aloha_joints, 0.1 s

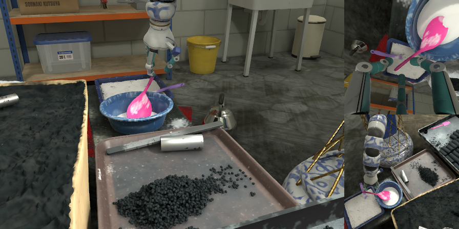R joints 39 3 -20 20 -55 -27 -20, 599 -416 141, -1 -31 -95, 98 -20 6, 44, tips 0 -30 146, 26 15 146, -26 15 146. Torso joints 554. Camera 839 510 454, -27 -85 -45, -95 30 0
[0.675, 0.048, -0.348, 0.352, -0.958, -0.477, -0.342, 0.31, 0.000, -0.030, 0.146, 0.026, 0.015, 0.146, -0.026, 0.015, 0.146, 0.554]

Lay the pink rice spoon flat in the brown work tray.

[0.703, 0.071, -0.346, 0.319, -0.985, -0.475, -0.050, 0.31, 0.000, -0.030, 0.146, 0.026, 0.015, 0.146, -0.026, 0.015, 0.146, 0.554]
